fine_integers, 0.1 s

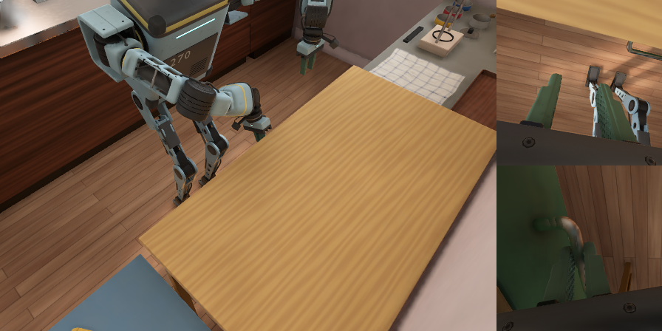R 430 49 768, 39 0 -92, -92 -1 -39, 12. L 421 304 994, -1 2 -100, 0 -100 -2, 38. Base. Camera 988 -658 1745, -42 47 -78, 74 68 1
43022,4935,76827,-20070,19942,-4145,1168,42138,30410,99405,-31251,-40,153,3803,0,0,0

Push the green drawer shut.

43196,5127,76816,-19891,19784,-4278,0,42296,30476,99304,-31257,-42,183,3803,32,6,0
